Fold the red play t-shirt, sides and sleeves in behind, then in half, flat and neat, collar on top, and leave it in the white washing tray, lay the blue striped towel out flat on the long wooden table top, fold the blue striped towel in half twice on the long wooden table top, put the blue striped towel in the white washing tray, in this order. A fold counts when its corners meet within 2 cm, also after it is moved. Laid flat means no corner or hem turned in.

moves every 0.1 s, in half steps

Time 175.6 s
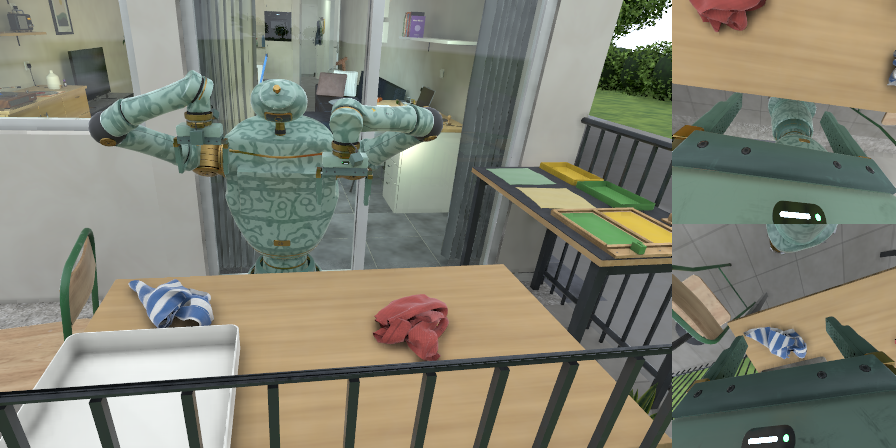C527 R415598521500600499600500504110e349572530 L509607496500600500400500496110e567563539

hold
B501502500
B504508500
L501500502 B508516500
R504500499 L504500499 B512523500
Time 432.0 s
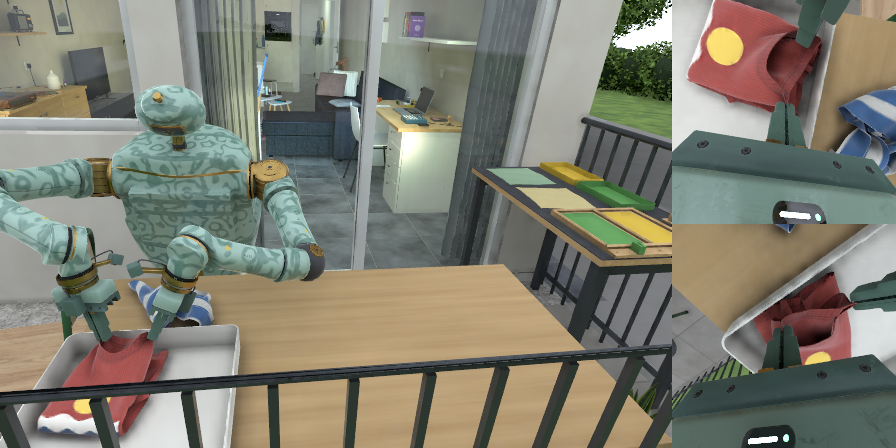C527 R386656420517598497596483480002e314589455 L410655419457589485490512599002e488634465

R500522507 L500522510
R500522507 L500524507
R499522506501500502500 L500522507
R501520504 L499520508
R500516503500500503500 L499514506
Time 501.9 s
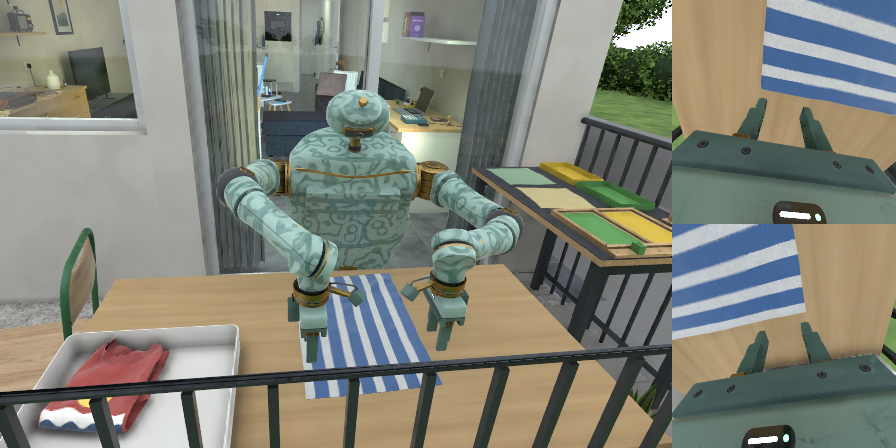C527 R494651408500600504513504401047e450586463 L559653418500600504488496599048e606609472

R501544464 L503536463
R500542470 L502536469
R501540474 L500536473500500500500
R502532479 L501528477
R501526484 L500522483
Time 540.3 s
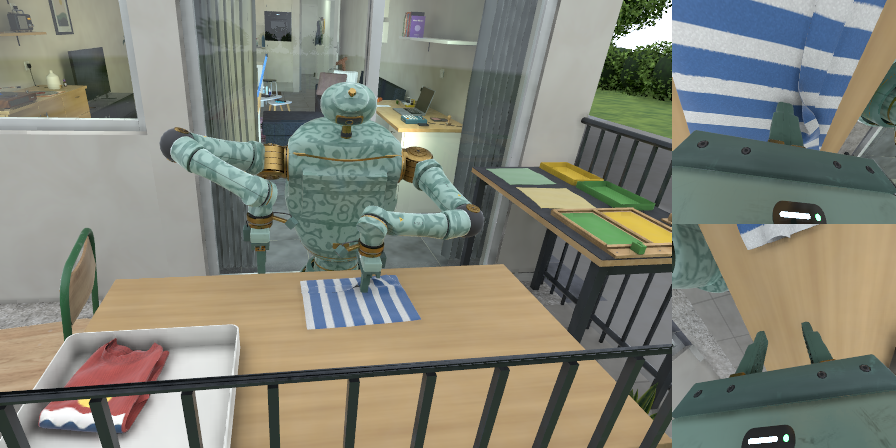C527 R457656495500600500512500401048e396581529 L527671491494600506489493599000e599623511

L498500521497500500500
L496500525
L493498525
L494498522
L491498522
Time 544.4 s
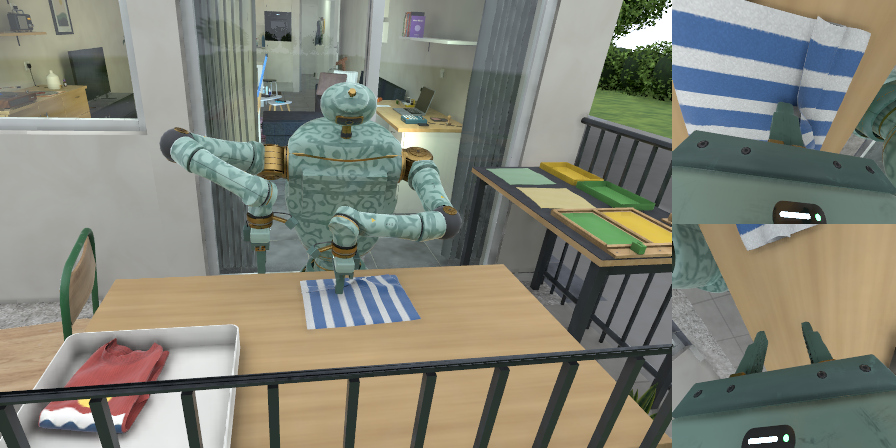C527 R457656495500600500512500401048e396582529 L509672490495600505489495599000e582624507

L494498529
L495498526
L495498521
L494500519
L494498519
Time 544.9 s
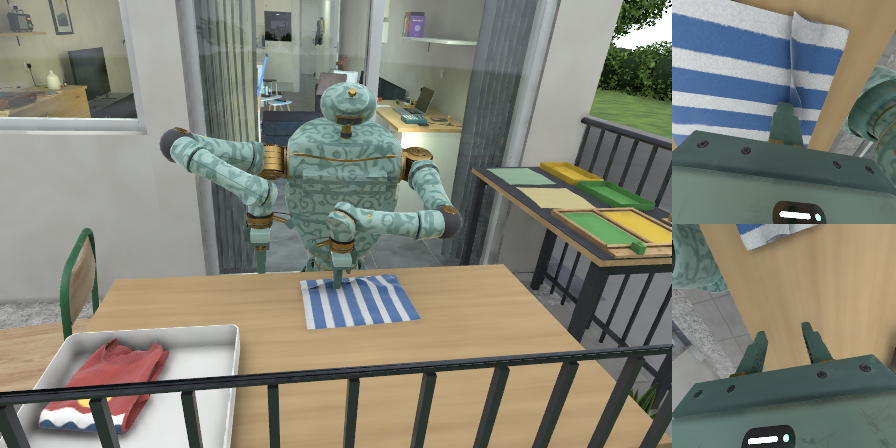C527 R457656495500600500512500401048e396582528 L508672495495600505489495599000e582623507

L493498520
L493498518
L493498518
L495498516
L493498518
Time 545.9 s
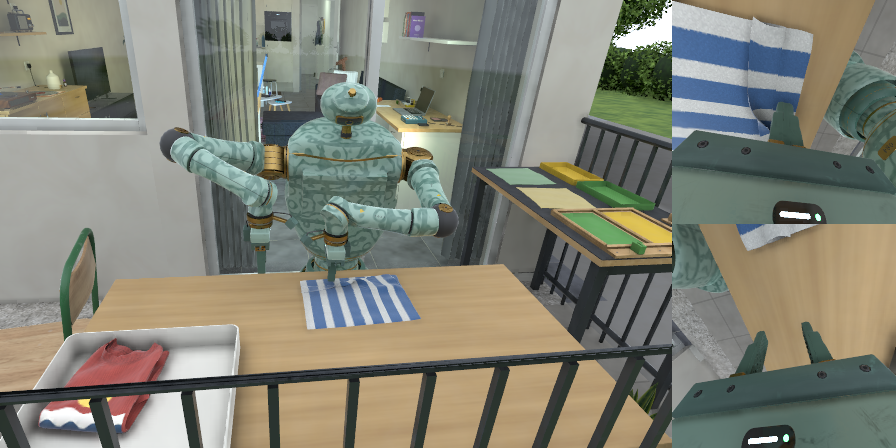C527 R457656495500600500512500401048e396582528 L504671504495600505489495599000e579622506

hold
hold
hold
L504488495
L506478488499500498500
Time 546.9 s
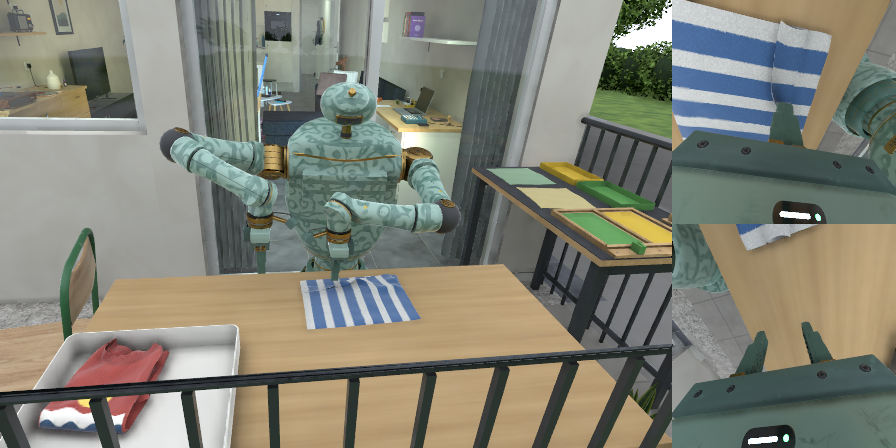C527 R457656495500600500512500401048e396582528 L506666496497600502489497599000e579618506

L508500457495500496500
L508506467493500498500
L506512478493500498500
L505518486
L502520493496500498500
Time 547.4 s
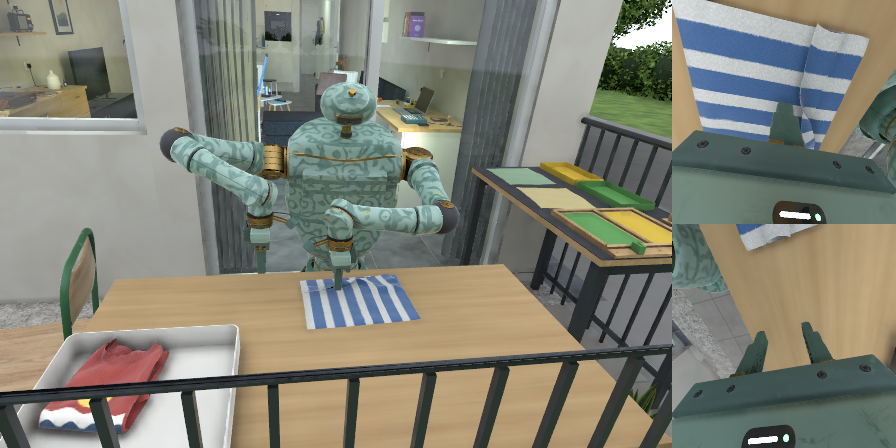C527 R457656495500600500512500401048e396582528 L508669488500600498489502599000e579620506

L500516497
L500512500
L500510500
L501508502
L501506502
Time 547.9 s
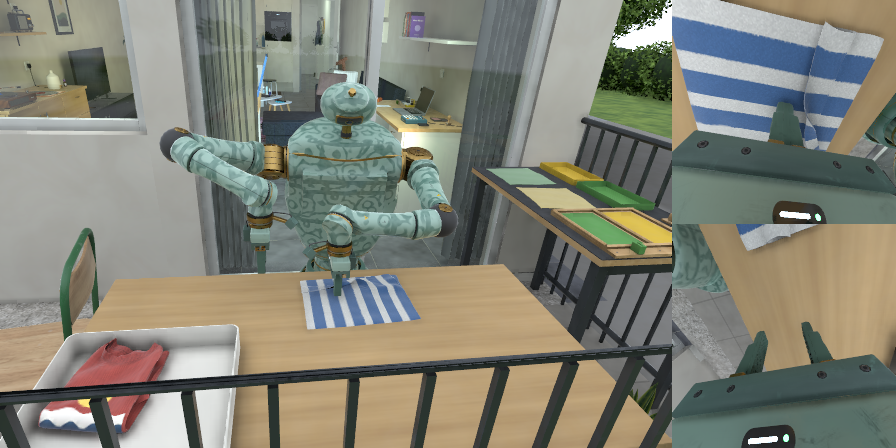C527 R457656495500600500512500401048e396582528 L508673487500600497489503599000e579622506

L501506502
hold
hold
hold
L500500503
L500498507
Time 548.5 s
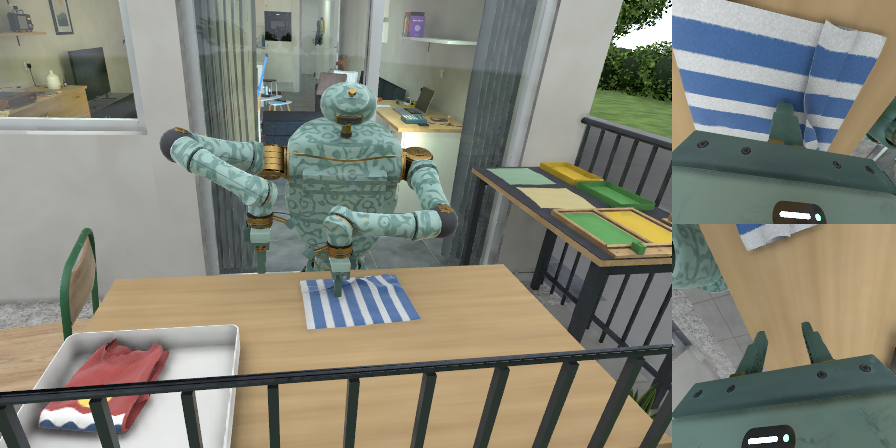C527 R457656495500600500512500401048e396582528 L508673488500600497489503599000e579622506

L500498510
L499498513
L499498513
L499498513
L498498514
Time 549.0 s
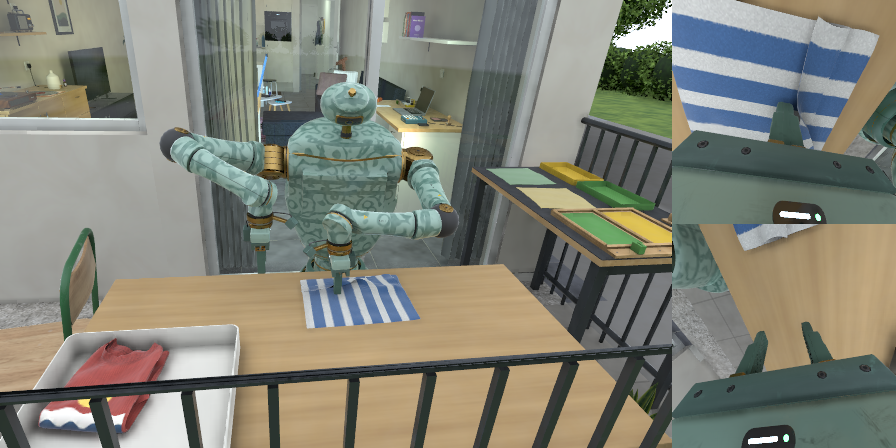C527 R457656495500600500512500401048e396582528 L508673491500600497489503599000e579622506

L496498515
L496498515
L496498515e498506501
L496498515
L496500515
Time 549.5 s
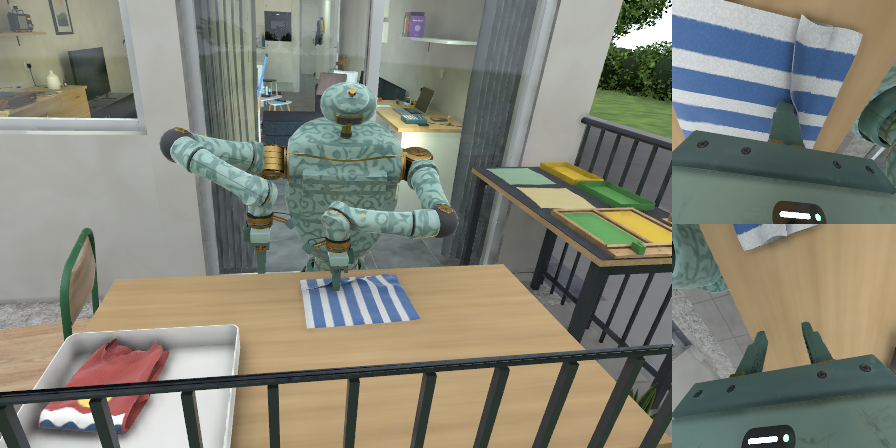C527 R457656495500600500512500401048e396582528 L507673495500600497489503599000e579622506

L496500515
L496498515
L496498515
L496500518
L496500518
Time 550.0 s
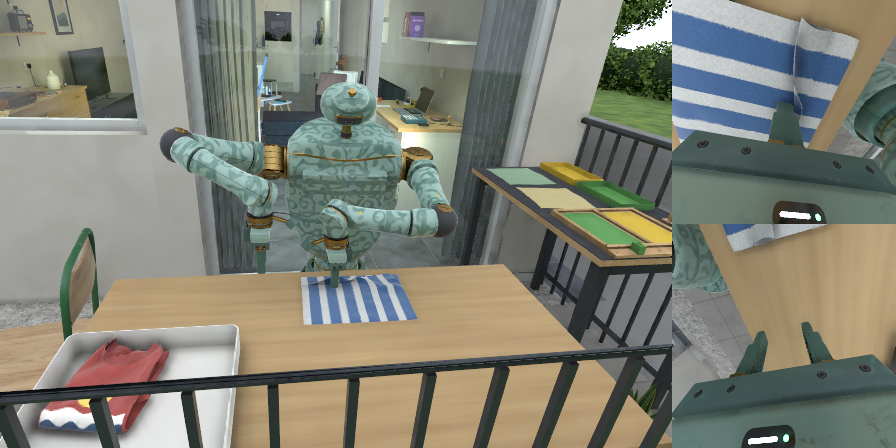C527 R457656495500600500512500401048e396582528 L506673499500600497489503599000e578622506

L495498516503500500500
L493498518
L493498515
L495498514
L495498511
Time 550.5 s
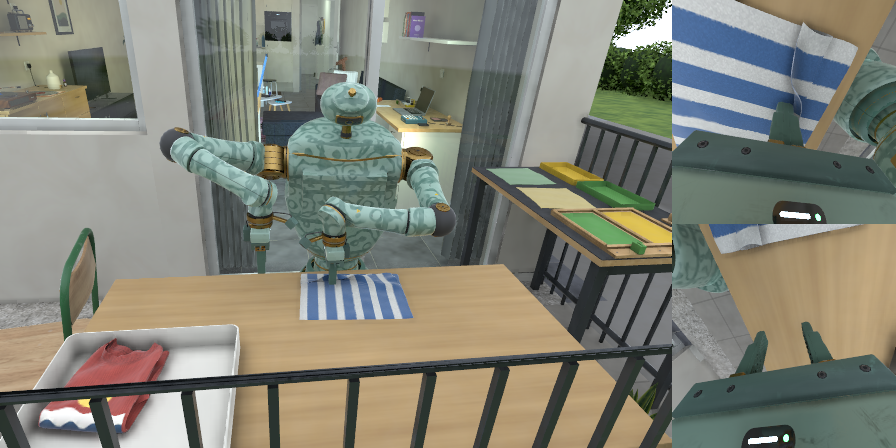C527 R457656495500600500512500401048e396582528 L505673502500600498489502599000e577621506

hold
hold
hold
R506500491503512500500
R512500479503522500500
R519502469504530502500
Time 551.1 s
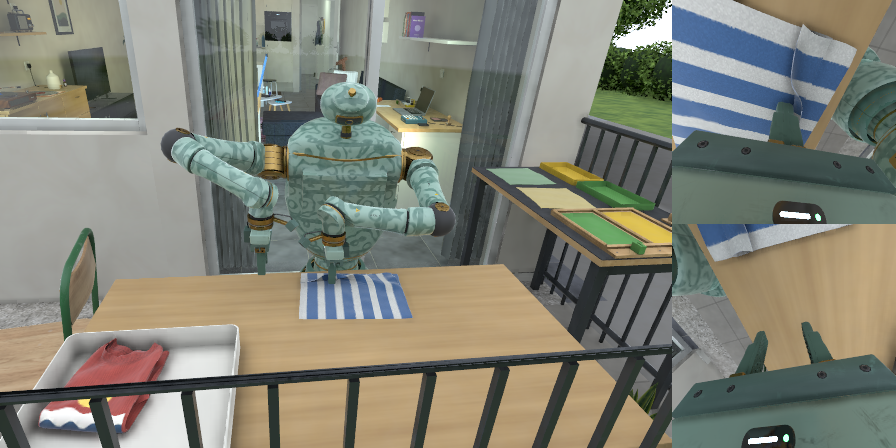C527 R458656492500600501504501400048e398581526 L504673503500600498489502599000e577621506

R521502467504534502500
R522502466504536502500
R522502466504538502500
R524504468506536501500
R525504469504536502500
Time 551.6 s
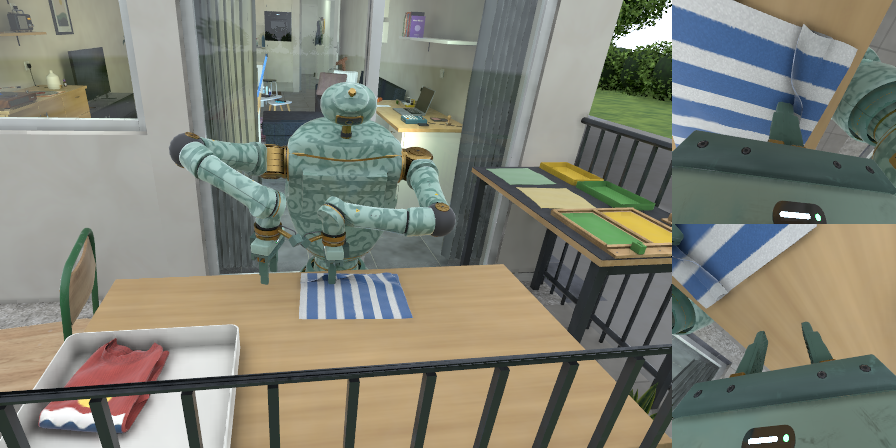C527 R463656484499600506474505404048e406582518 L504673503500600498489502599000e577621506

R525504474504536502500
R527504475502536503500
R528504477502538503500
R529504479502536503500
R530506480502536503500
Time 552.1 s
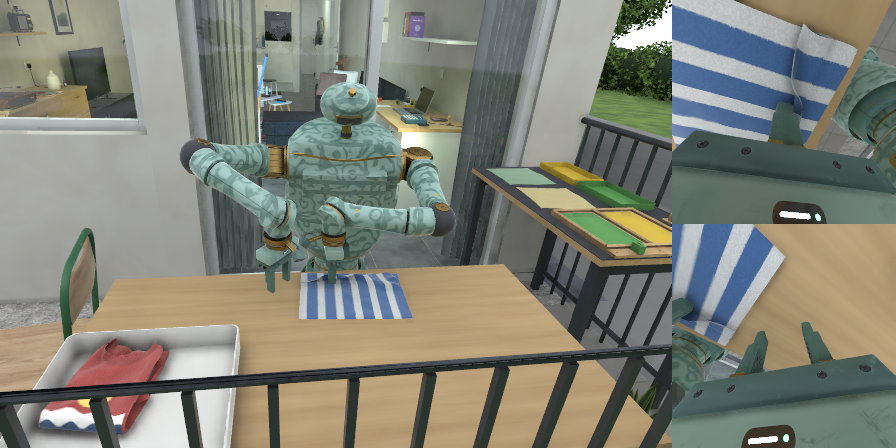C527 R471658476499599511440508421048e415584511 L504673503500600498489502599000e577621506

R533508481504536505500
R535508484504536505500
R535508484504536505500
R535508484504536505500e543506481
R537508486504536505500
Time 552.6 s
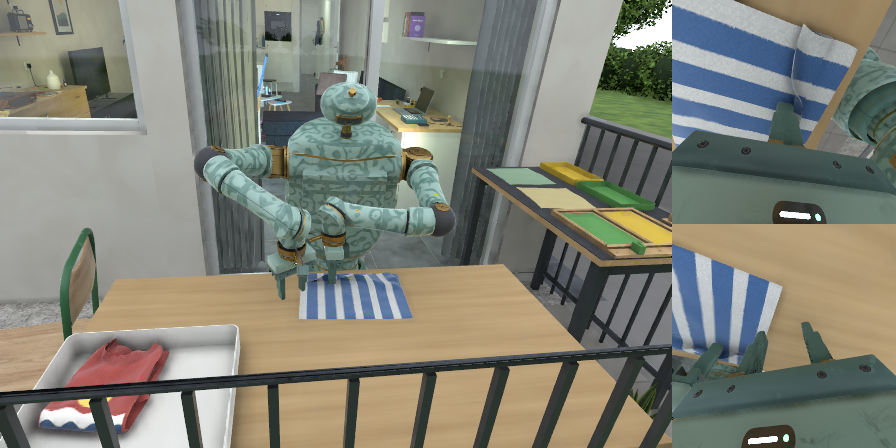C527 R480660471499599515416508446048e426587505 L504673503500600498489502599000e577621506

R538510487504536505500
R536512488504534505500
R536512491502534506500
R535512494502530506500
R532514496502528506500
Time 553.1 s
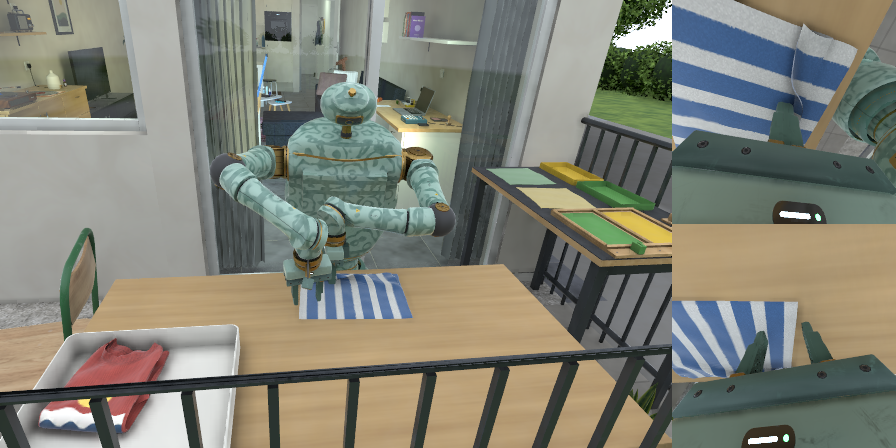C527 R490664468499598519403504475048e437590502 L504673503500600498489502599000e577621506

R530516498501524504500
R527516500501522504500
R524514499501518504500
R520516500500514503500
R513514501498510501500
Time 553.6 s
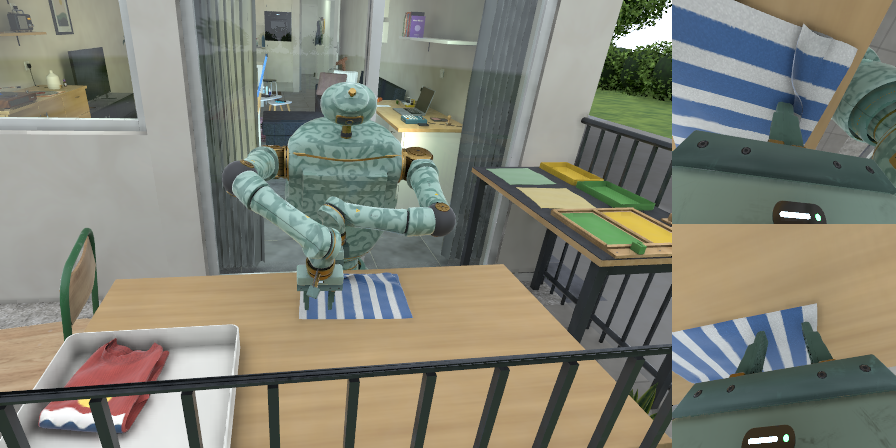C527 R497668468499598521400500493048e444594500 L504673503500600498489502599000e577621506

R506514501
R501512502
R500512503
R498510501
R498508501
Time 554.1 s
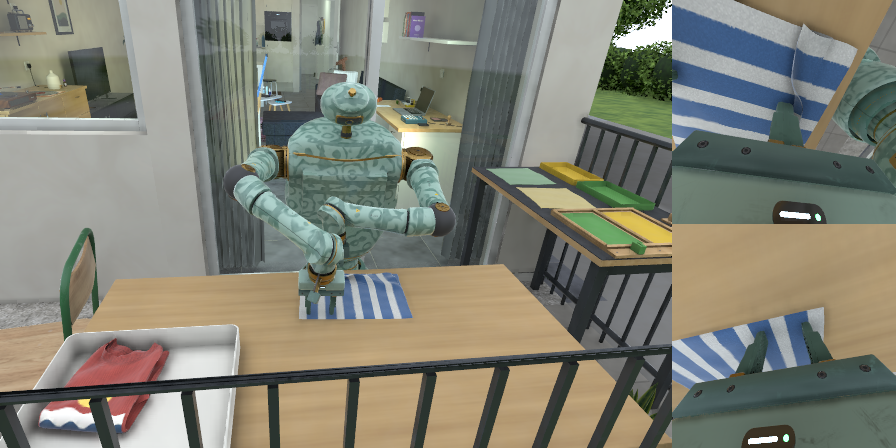C527 R498672468499598521400500496048e444597499 L504673503500600498489502599000e577621506

R500506500
hold
hold
L500500503
L499500508
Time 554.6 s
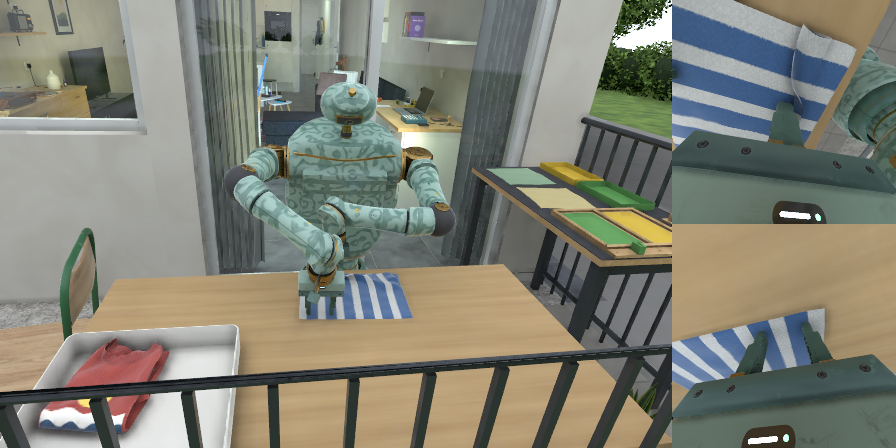C527 R498672468499598520400500496048e444597499 L504673503500600498489502599000e577621506

L497500512500502500500
L497498512500504500500
L497498512
L498500514502502499500
L498500514502502499500
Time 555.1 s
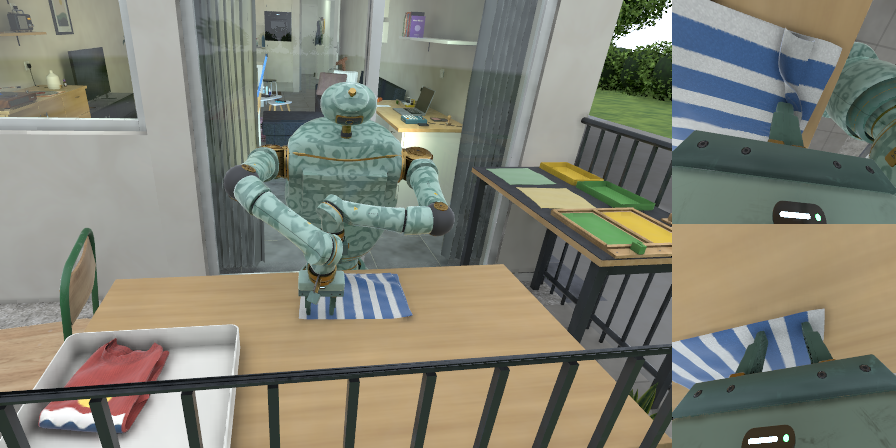C527 R498672468499598520400500496048e444597499 L504673506500600498491502600000e576621506

L498500514500502500500
L496500515501502502500
L495500514501502502500
L498500514
L498500514502502499500
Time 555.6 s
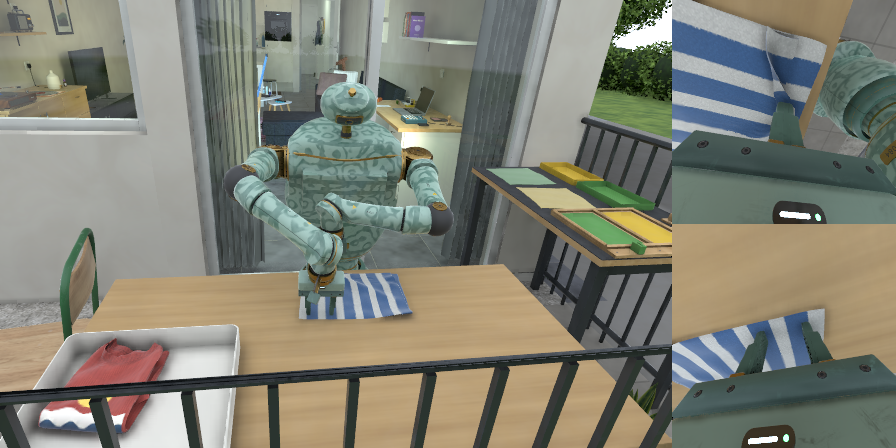C527 R498672468499598520400500496048e444597499 L503673510500600499493501600000e575621506

L498498514
L497498512
L498500511501502502500
L499500508
hold
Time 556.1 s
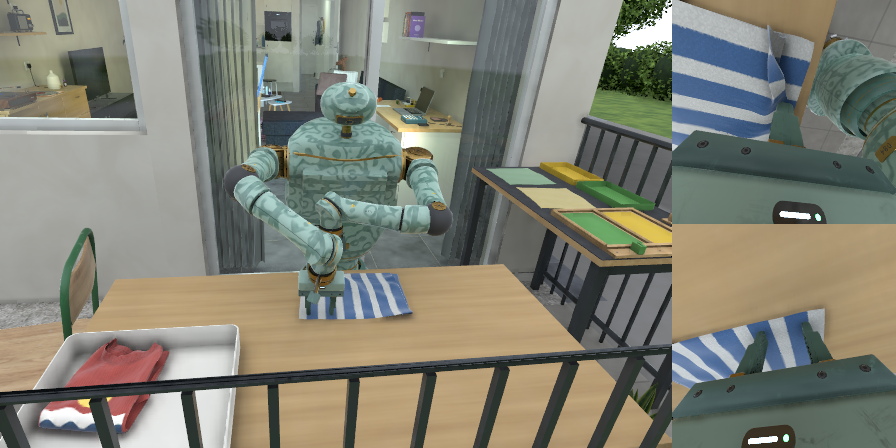C527 R498672468499598520400500496048e444597499 L502673513499600500494500600000e575621506

hold
hold
L499492496501500502500e503504500
L499486488501500504500e506504501
L499482481499500506500e510502500
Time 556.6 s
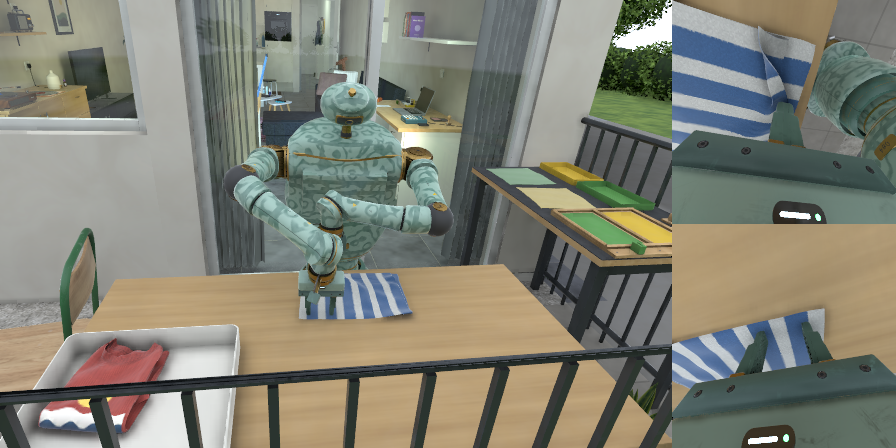C527 R498672468499598520400500496048e444597499 L502671512498600500494500600000e575621506

L496484478499500508500e510502500
L491488474500500510500e507506502
L486494471500500510500e501512504
L476496468499500508500e492514503
L472498469499500508500
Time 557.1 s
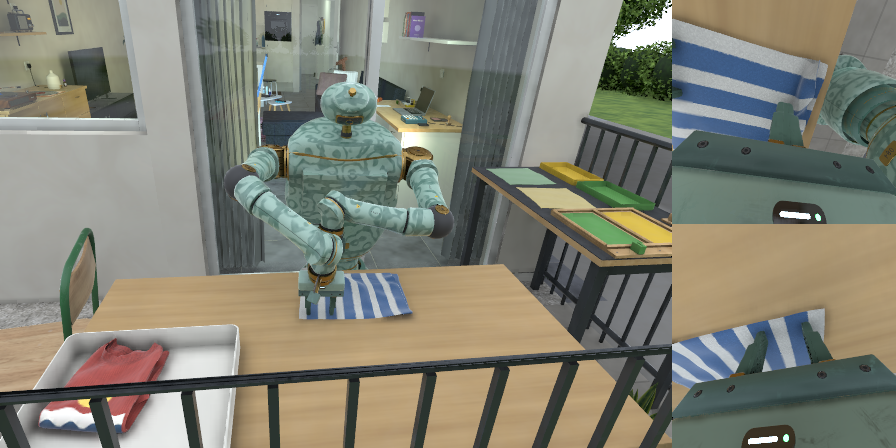C527 R498672468499598520400500496048e444597499 L499669505490600500494500600000e576623506

L470498472500500507500
L472500479499500506500
L475502486
L477506492
L478510497
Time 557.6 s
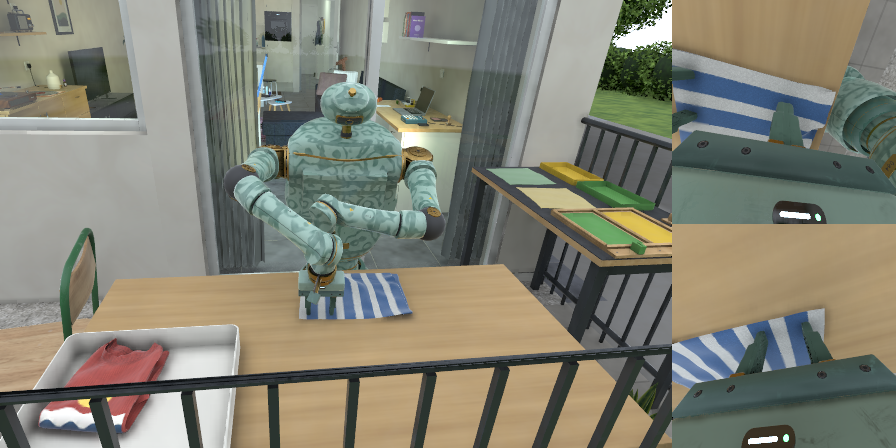C527 R498672468499598520400500496048e444597499 L492669500486599500494500600000e571625507

L480512497
L486510498
L490508500
L494506505
L496504508
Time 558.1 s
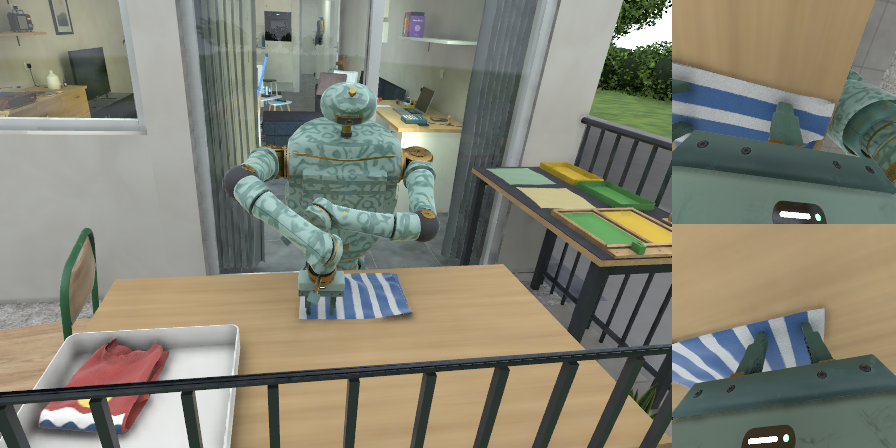C527 R498672468499598520400500496048e444597499 L488672500486599499494500600000e567627507

L498502514
L500500520
L499500523
L499500523
L501500522
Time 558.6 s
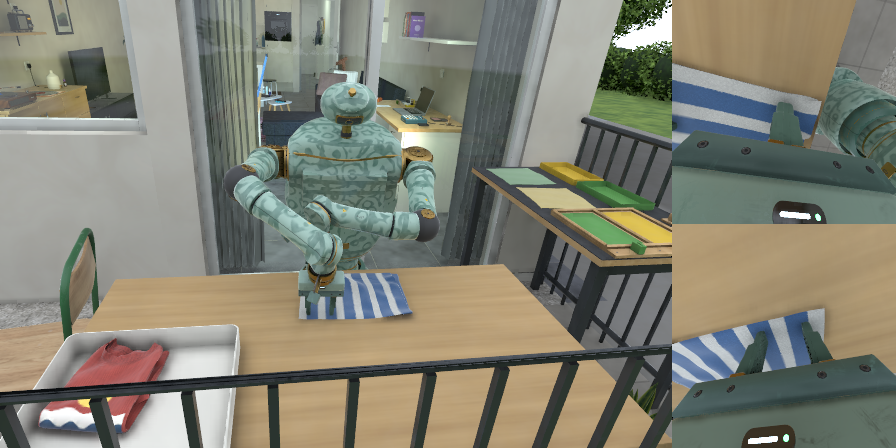C527 R498672468499598520400500496048e444597499 L488672505486599499494500600000e567627507

L500500520
L501500522
L502498523e501506502
L504498522
L504500519
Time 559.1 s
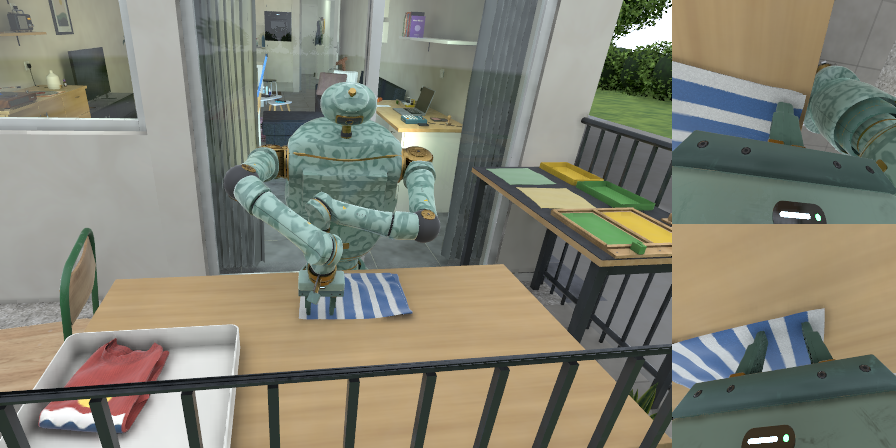C527 R498672468499598520400500496048e444597499 L488672510486599499494500600000e568627508

L502500516
L501500512
L500500507
hold
hold
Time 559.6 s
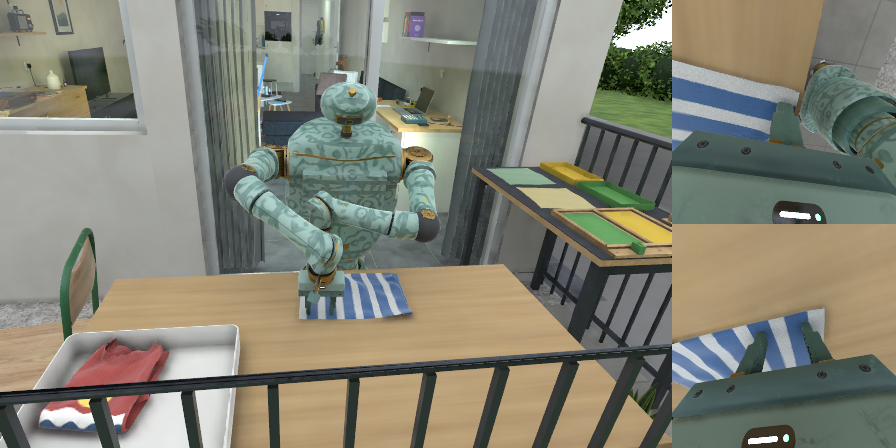C527 R498672468499598520400500496048e444597499 L488672513486599499494500600000e568627507

R498500501 L506488498500496500500
R498494501 L512476496502494499500
R498488501 L516472495502492499500
R500482500 L519474496500490497500
R498482501 L525480497502486496500
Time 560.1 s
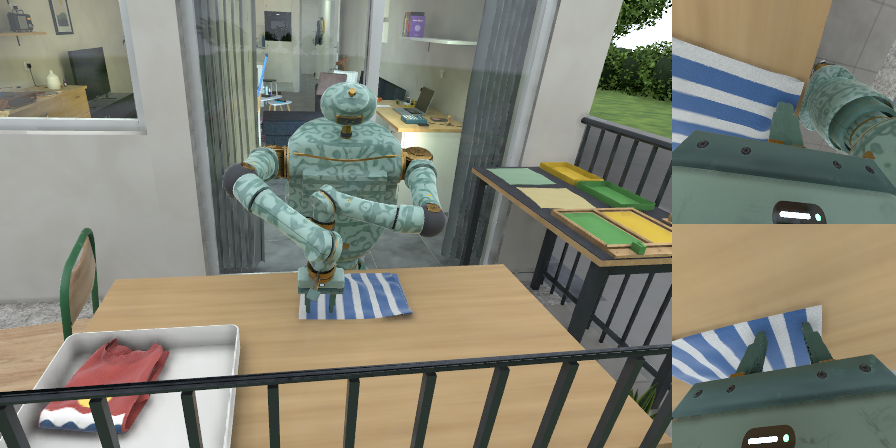C527 R497670468499598520400500496048e444595499 L492667512488599499487499599000e570622506

R498482501500500500493 L530484498503482498500
R494484505 L539488499503478498500
R490486507500500500491 L544490500502474496500
R485488513 L549492499504470495500
R480488517497500500492 L550494501504466495500e543484501
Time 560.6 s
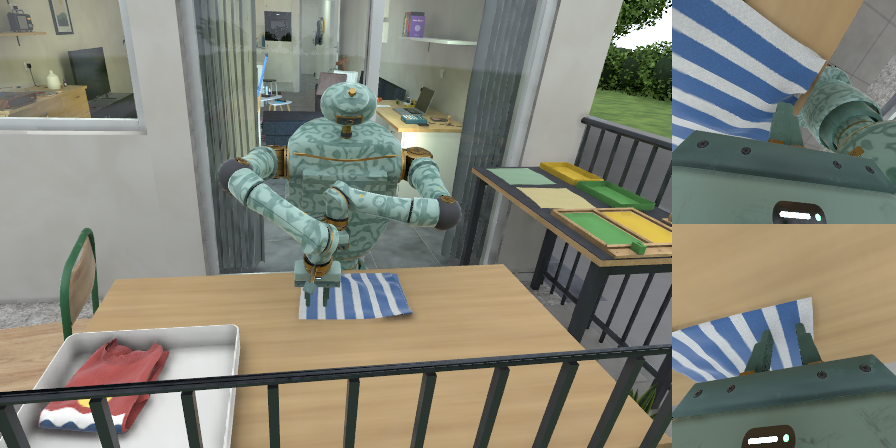C527 R495666470499598520400500496025e441593500 L504664511491600499464497593000e580616505

R481490521496500501500 L552494499504464495500
R482492526496500501494 L553494501505464496500
R485496531497500500500 L551496502503464498500
R487498537497500500496 L550498503502464496500
R489498545497500500500 L548498502502464496500
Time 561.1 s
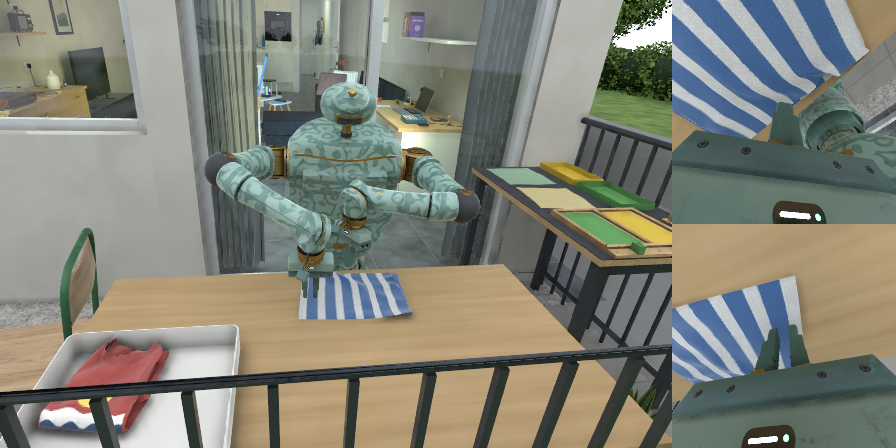C527 R490665477499599516400500496014e432590503 L517663511494600500435496576000e592611507

R491500552497500500496 L544500502502464496500
R493502558497500500500 L541502502502464496500
R493500558497500500500 L540504503502464496500e535494511
R493500558497500500500 L541506502500464497500
R494502556497500500496 L540506503500464497500
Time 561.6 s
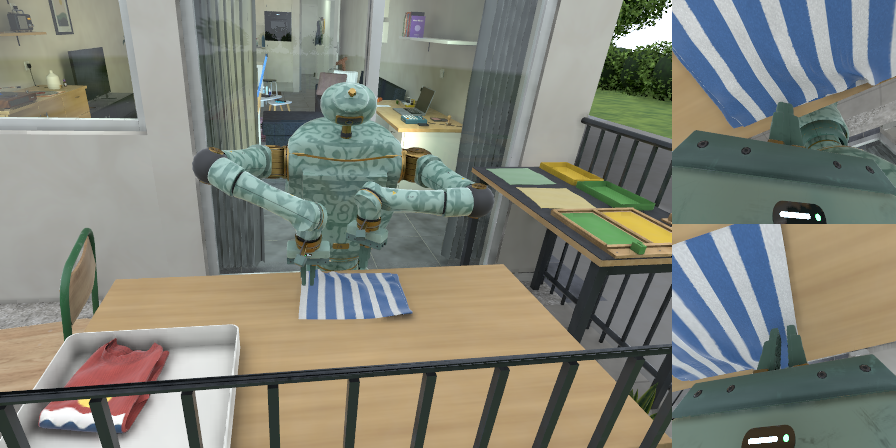C527 R488665492500599513400500496003e424588506 L529664511497600499413497550000e602608510

R496502555e484490509 L537508503500464497500
R495502551498500501495 L535508504502464496500
R495502544498500501500 L535510504500464497500
R497504537497500500500 L532510504500464497500
R497506530 L527510503500468497500
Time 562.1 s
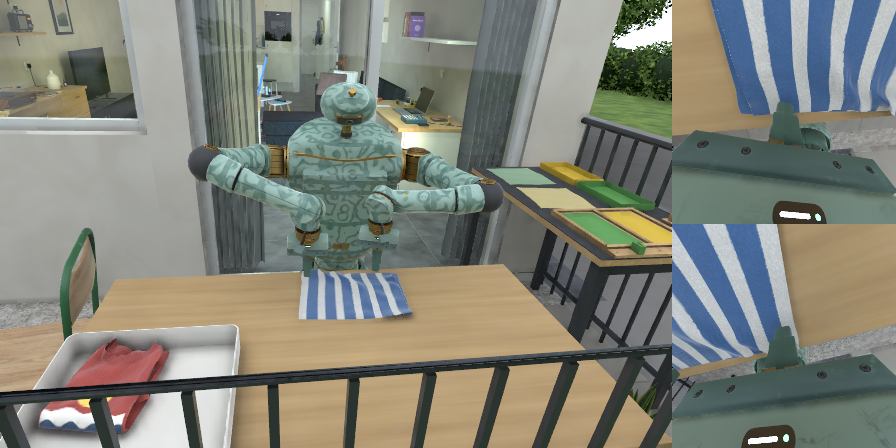C527 R487667504500599510400500496000e420587508 L538667512500600500402500518000e610605513

R498508524 L522512503502472499500
R499510518498500501500 L520512503500476500500
R500512517 L517512503500478500500
R499512513 L510512503500482500500
R499512508499500498500 L507512502500488500500
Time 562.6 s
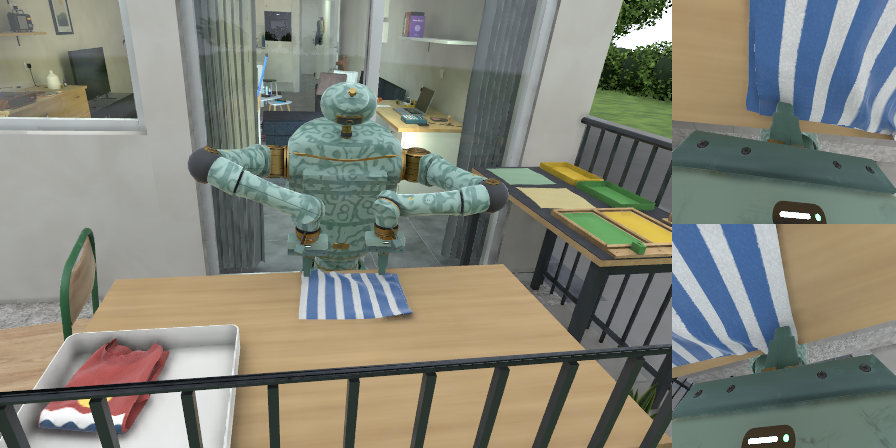C527 R487670508499600509400500496000e420588507 L542671513500600500400500498000e614606516

R498512504 L504512502500494500500
R498510501 L501510502
R500510500 L500510500
R501508502 L500508500
R501506502 L498506501
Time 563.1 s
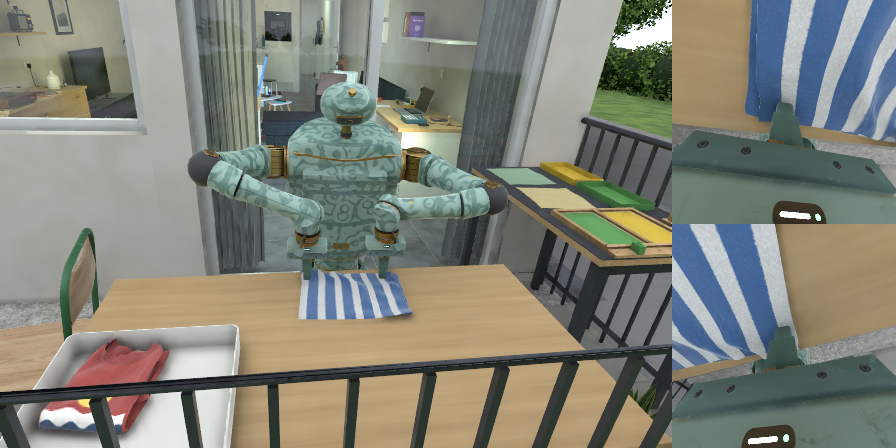C527 R487672509500600509400500496000e420590507 L542673512500600500400500496000e614608516

R498506501 L498504501
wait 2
L501504502
L501502502
R500506500 L503502500
L503502500
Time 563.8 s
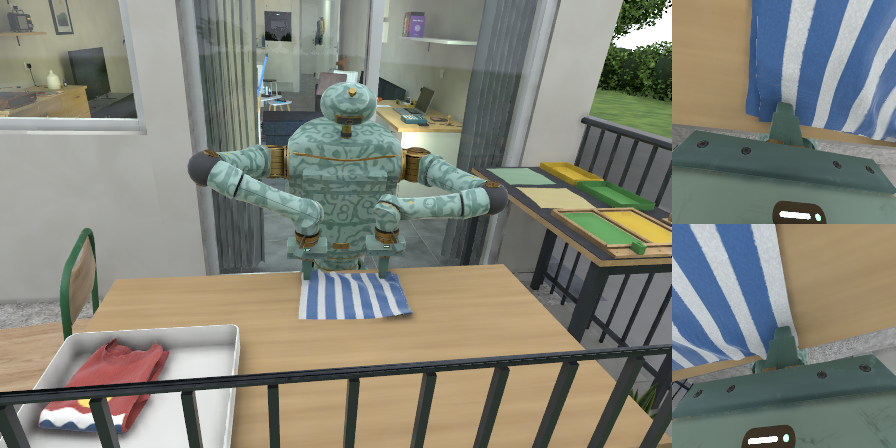C527 R487672508500600508400500496000e420590507 L543673513500600500400500496000e615608516

L506502501
L506502501
L508502501
R498506501 L511502502
L513502501e510508507
